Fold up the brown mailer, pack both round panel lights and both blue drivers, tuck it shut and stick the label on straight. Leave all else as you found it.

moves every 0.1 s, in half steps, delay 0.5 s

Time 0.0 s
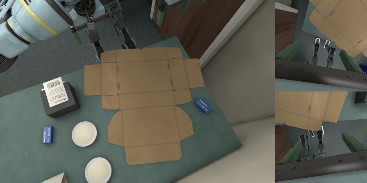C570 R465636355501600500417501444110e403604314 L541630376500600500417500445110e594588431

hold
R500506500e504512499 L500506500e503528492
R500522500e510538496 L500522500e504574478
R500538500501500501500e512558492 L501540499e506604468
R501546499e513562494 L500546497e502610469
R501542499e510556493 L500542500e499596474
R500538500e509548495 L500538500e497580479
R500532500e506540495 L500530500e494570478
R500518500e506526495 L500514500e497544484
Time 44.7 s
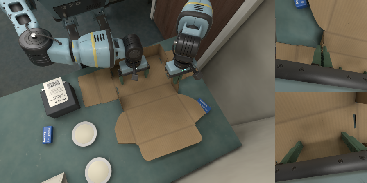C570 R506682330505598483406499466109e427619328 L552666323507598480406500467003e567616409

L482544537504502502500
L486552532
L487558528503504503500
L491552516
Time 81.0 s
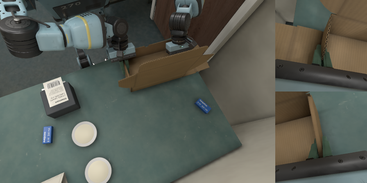C570 R496675335516586451406499467009e422604328 L562679347518584448405500468002e578626448

R503516500
R503518500
R503522500
R503526500
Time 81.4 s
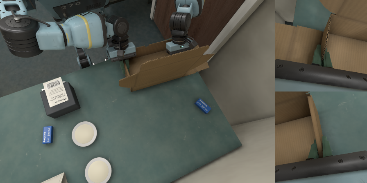C570 R497675335516586451406499467010e422604328 L562679347517584448405499468002e578626448

R503524500
R504518502503500500500
hold
hold
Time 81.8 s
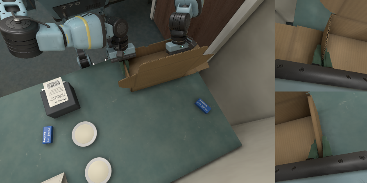C570 R496676335517585451406500467010e422605327 L562679347518584449405501467002e578626447

R504522502
R504532502
R504538502
R503544500
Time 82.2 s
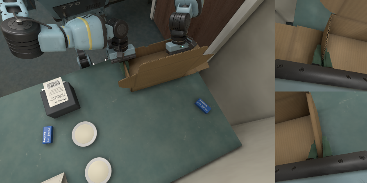C570 R496678335517585451406500467009e422606327 L562679347518584449406501467002e578626447

R503542500
hold
R504538499
hold
